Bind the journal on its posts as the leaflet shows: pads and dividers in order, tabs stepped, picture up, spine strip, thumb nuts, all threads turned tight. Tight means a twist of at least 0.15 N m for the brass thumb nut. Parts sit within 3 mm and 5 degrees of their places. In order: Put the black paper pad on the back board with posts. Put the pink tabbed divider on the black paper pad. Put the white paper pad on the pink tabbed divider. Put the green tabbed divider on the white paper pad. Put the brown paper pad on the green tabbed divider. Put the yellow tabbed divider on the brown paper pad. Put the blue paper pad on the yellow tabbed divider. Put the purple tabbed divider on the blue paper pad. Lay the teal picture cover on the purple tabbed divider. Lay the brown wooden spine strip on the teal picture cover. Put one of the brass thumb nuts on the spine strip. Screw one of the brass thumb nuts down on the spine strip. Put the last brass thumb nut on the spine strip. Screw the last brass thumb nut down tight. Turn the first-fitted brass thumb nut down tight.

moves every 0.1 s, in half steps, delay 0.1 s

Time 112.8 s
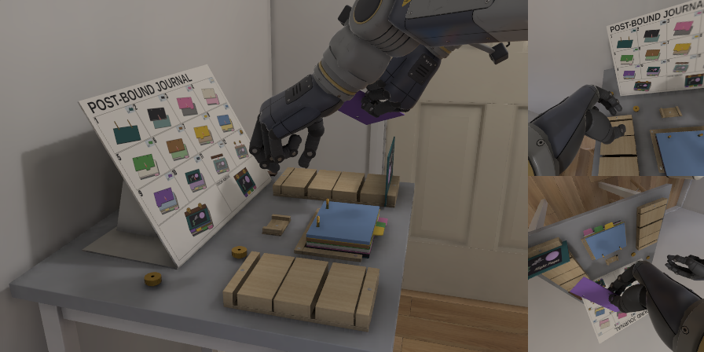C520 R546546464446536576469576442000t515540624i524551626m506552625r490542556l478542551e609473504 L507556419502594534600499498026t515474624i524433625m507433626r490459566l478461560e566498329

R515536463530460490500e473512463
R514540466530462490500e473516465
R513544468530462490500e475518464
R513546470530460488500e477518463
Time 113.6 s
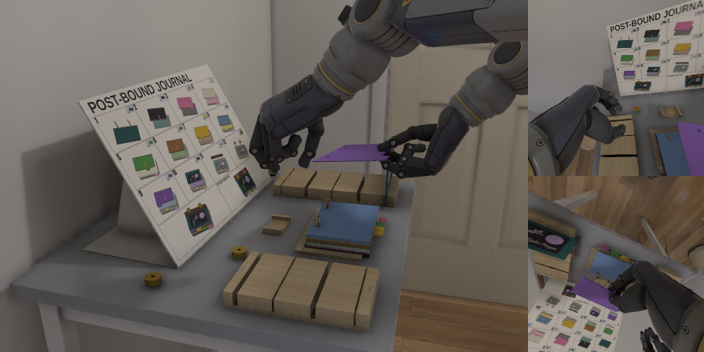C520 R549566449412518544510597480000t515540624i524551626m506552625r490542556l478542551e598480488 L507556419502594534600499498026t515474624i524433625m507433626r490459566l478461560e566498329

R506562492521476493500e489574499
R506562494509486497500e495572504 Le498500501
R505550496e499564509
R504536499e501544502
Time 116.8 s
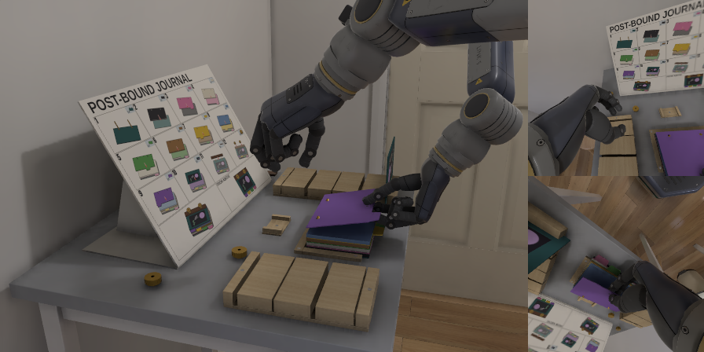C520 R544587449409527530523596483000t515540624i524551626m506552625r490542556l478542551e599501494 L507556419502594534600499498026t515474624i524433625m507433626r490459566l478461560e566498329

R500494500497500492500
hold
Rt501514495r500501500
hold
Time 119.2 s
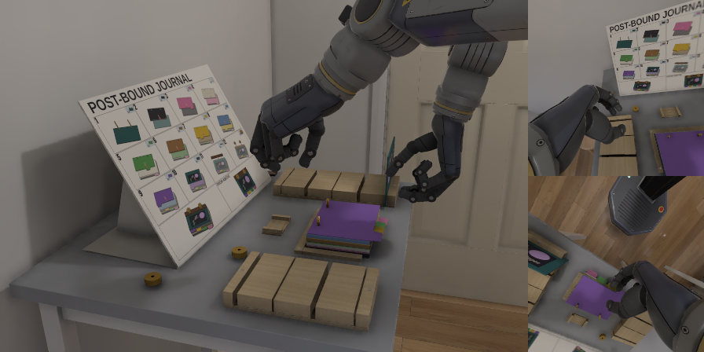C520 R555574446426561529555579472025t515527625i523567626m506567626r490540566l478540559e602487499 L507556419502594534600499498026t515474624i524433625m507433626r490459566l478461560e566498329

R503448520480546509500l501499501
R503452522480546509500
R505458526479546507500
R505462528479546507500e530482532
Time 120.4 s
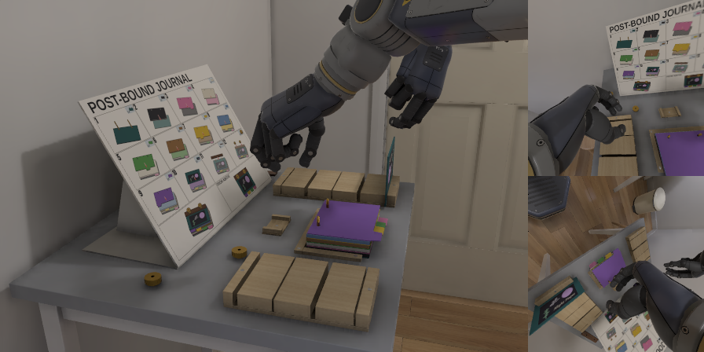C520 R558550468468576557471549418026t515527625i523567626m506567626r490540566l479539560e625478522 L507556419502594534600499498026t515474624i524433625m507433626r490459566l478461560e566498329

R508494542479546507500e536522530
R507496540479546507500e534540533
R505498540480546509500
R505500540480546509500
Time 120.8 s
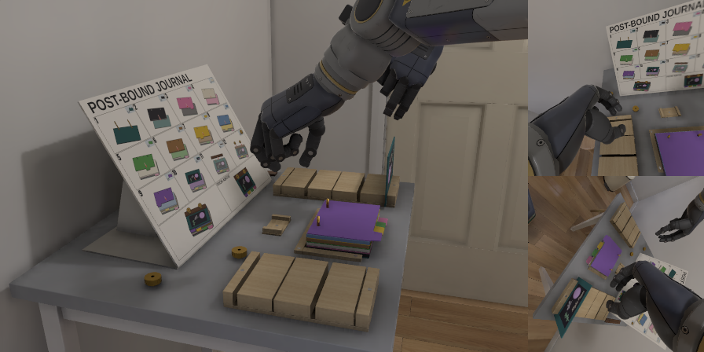C520 R560550476482583553444535425026t515527625i523567626m506567626r490540566l479539560e632482527 L507556419502594534600499498026t515474624i524433625m507433626r490459566l478461560e566498329

R506504538479546507500
R508506535477546508500
R506506536477546508500e533518516
R505508534479546507500e528518514
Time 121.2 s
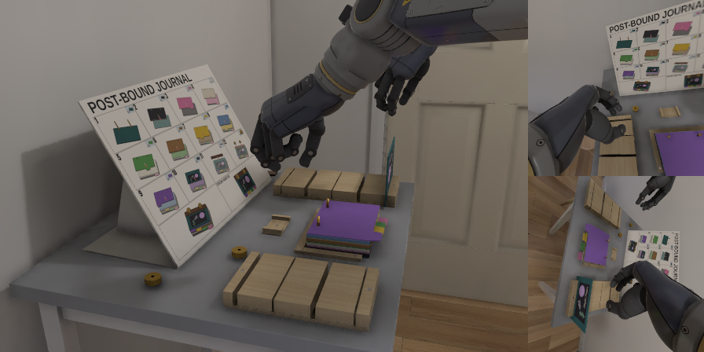C520 R561551484494590543419520445026t515527625i523567626m506567626r490540566l479539560e640487532 L507556419502594534600499498026t515474624i524433625m507433626r490459566l478461560e566498329

R506512532479546507500e522522509
R506514530480546509500e525524511
R505514528480546509500e522526509
R506514523479546507500
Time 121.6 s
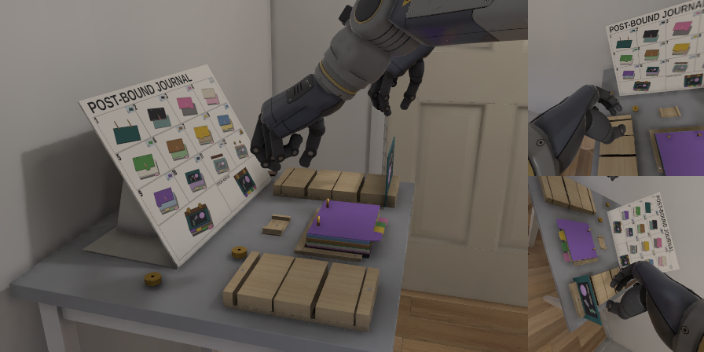C520 R562554491501596528403508475026t515527625i523567626m506567626r490540566l479539560e646492535 L507556419502594534600499498026t515474624i524433625m507433626r490459566l478461560e566498329

R507516521479546507500
R506518517479546507500
R504516513479544507500e506532500
R503514508483538506500e502526499
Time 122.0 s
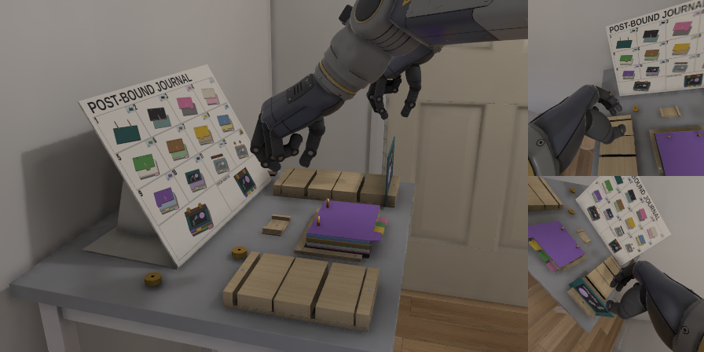C520 R563558495503599511400502510026t515527625i523567626m506567626r490540566l479539560e651499536 L507556419502594534600499498026t515474624i524433625m507433626r490459566l478461560e566498329

R503514503489528504500e500522500
R503520501494516502500e497520499
R502524499498506501500e497520499
R502516499e495510497
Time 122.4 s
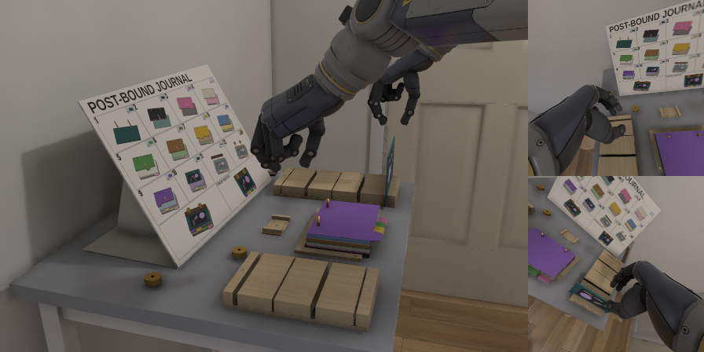C520 R563562496501600500405501531026t515527625i523567626m506567626r490540566l479539560e651504536 L507556419502594534600499498026t515474624i524433625m507433626r490459566l478461560e566498329

Re497504499
R502498499
hold
hold
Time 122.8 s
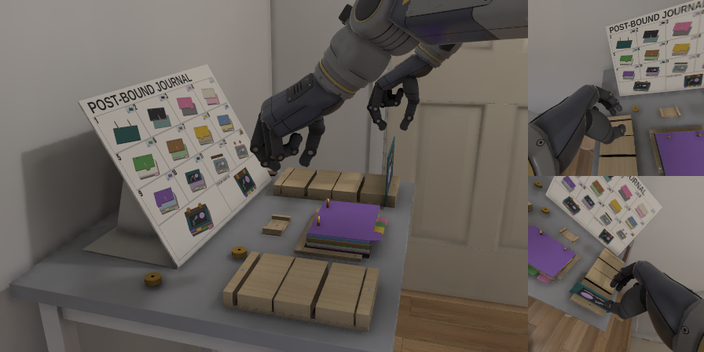C520 R563564497501600500405500532026t515527625i523567626m506567626r490540566l479539560e651505536 L507556419502594534600499498026t515474624i524433625m507433626r490459566l478461560e566498329

hold
hold
R501498497
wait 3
R502514499
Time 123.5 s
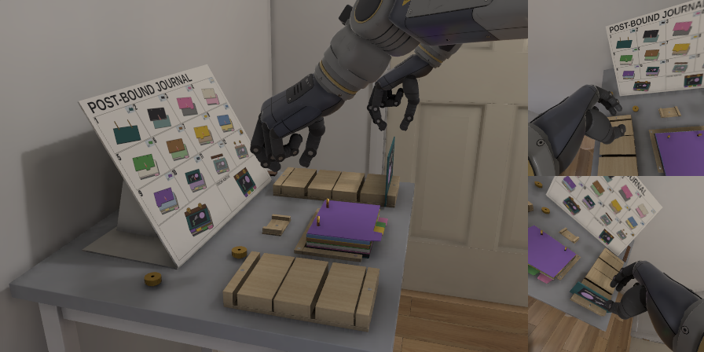C520 R563564496501600500405500532026t515527625i523567626m506567626r490540566l479539560e651505536 L507556419502594534600499498026t515474624i524433625m507433626r490459566l478461560e566498329

R502528499
R500542500e497520499
R499550498
R502544499
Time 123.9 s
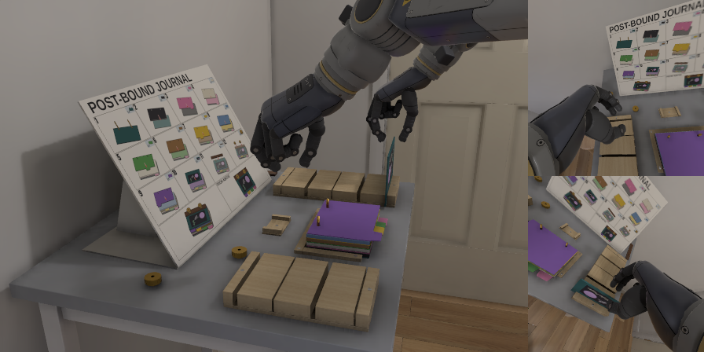C520 R563571496501600500405501532026t515527625i523567626m506567626r490540566l479539560e651509536 L507556419502594534600499498026t515474624i524433625m507433626r490459566l478461560e566498329

R502532499
R502522499
R501516497t500505500i500495500m500495500
Rt500506500i500494500
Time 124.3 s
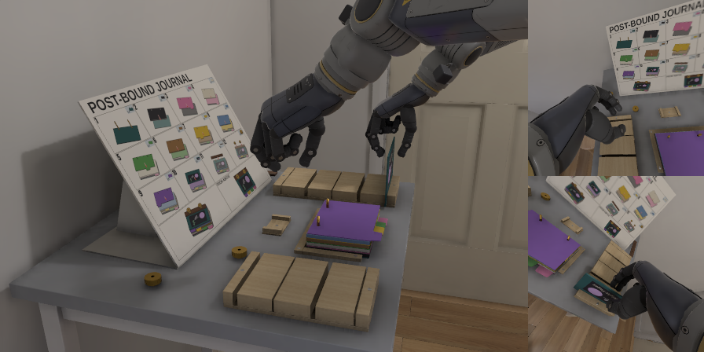C520 R563578496501600500405501532025t515527625i523567626m506567626r490540566l479539560e651514535 L507556419502594534600499498026t515474624i524433625m507433626r490459566l478461560e566498329

R502502499t500506500i500494500m500494500
Rt500505500i500494500m500494500
Rt500505500i500494500m500494500
Rt500505500i500494500m500494500
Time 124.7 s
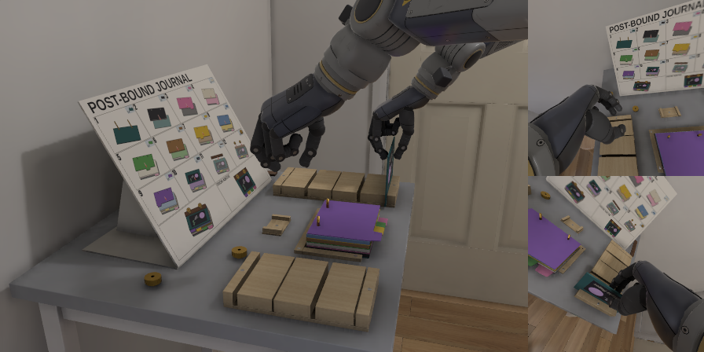C520 R563579496501600500405501532010t515534625i524559626m506559626r490540566l479539560e651515535 L507556419502594534600499498026t515474624i524433625m507433626r490459566l478461560e566498329

Rt500506500i500494500m500494500
R502498499t500506500i500494500m500494500
Rt500503499i500498499m500498499
Rt501508496i499496497m500497497r500500499l500500499
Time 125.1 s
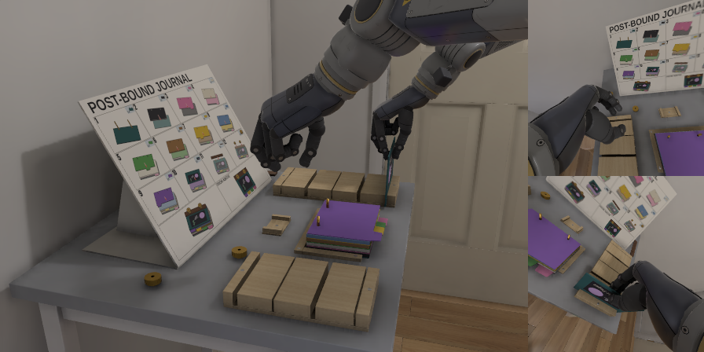C520 R563579496501600500405500532000t515538626i524553627m506553627r490540566l479539560e651515535 L507556419502594534600499498026t515474624i524433625m507433626r490459566l478461560e566498329

Rt502514494i498494497m500495496r500500497l500500497
Rt502515494m499494497
Ri498493497m499494497r500500497l501500497
Rr500500497
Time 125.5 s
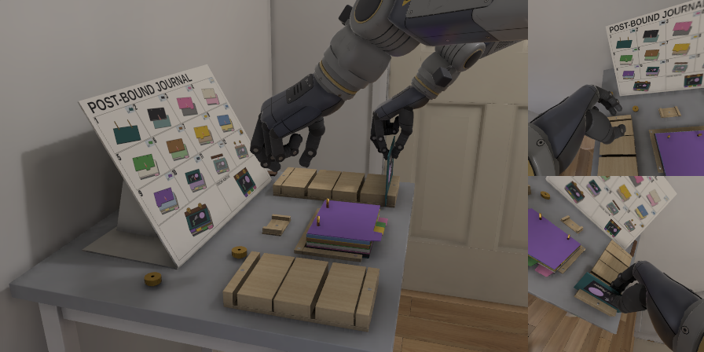C520 R563579496501600500405501532000t515540624i523553626m506553625r490540563l479539557e651515535 L507556419502594534600499498026t515474624i524433625m507433626r490459566l478461560e566498329

Rr500500497l501501498
Rr500500497l500500498
R502494499
R502478499r500501497l500500498
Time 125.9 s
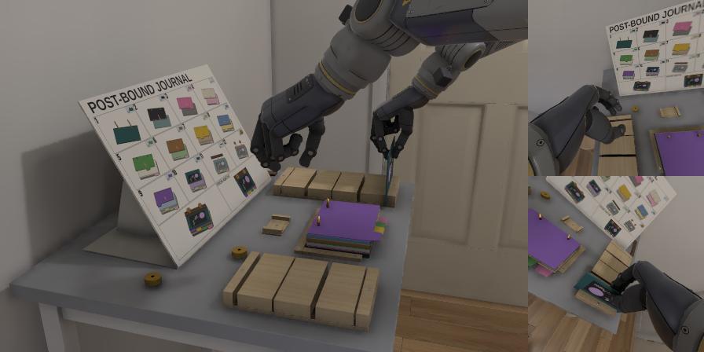C520 R563579496501600500405501532000t515540624i523553625m506553625r491540560l479539554e651515535 L507556419502594534600499498026t515474624i524433625m507433626r490459566l478461560e566498329

R502456499e497472505
R502432499e498456507
R501414497r499501499l500501499e496448506
R502398499e500440506
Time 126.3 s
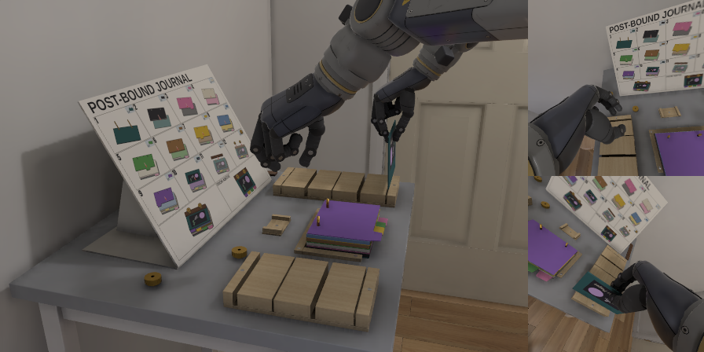C520 R563567496500600500405500532000t515540624i523553625m506553625r491541557l479540552e651509536 L507556419502594534600499498026t515474624i524433625m507433626r490459566l478461560e566498329

R501388497e499438503 Le498502501
R501402497506492498500r500502499l500501499e492440496
R500428494515480495500
R499456490523470492500 Le499498503
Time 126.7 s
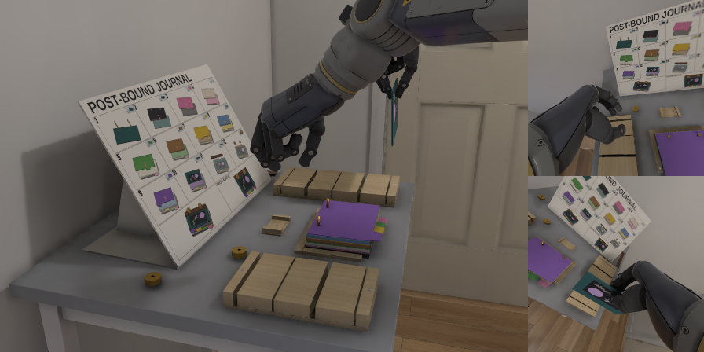C520 R563546496501600504404500527000t515540624i523553625m506553625r490542556l478541551e651495536 L507556419502594534600499498026t515474624i524433625m507433626r490459566l478461560e566499329

R497474486528464490500
R498484482530462490500
R497486478532462489500e464488487
R498488475532460489500e459502484
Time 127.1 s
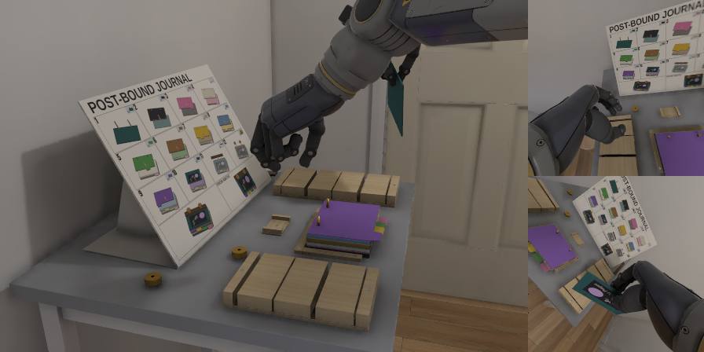C520 R562540494505596526400505501000t515540624i523553625m506553625r490543556l478541551e646486534 L507556419502594534600499498026t515474624i524433625m507433626r490459566l478461560e566498329

R497490472530460490500
R496494470530460490500
R495496468532462489500
R496496463532462489500
